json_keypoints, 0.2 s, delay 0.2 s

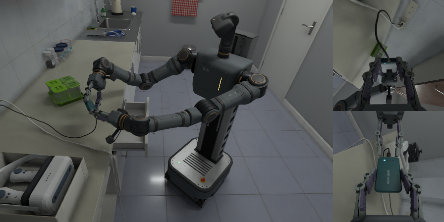R 681 -288 1002, 69 60 -40, 52 -2 85, 61. L 705 -209 990, 23 -95 -18, 53 -4 85, 40. Camera 1022 440 1537, -61 -51 -60, -67 74 6
{"right": {"points": [599.0, -360.2, 1050.2, 660.4, -286.7, 967.4, 702.5, -288.5, 1036.5]}, "left": {"points": [676.5, -94.6, 1012.0, 720.5, -210.2, 1015.4, 688.8, -208.1, 964.2]}}

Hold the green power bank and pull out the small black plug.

{"right": {"points": [598.8, -360.3, 1050.5, 662.6, -286.8, 971.8, 699.9, -288.4, 1033.0]}, "left": {"points": [677.5, -95.1, 1011.8, 711.1, -209.9, 998.3, 700.6, -209.2, 980.9]}}
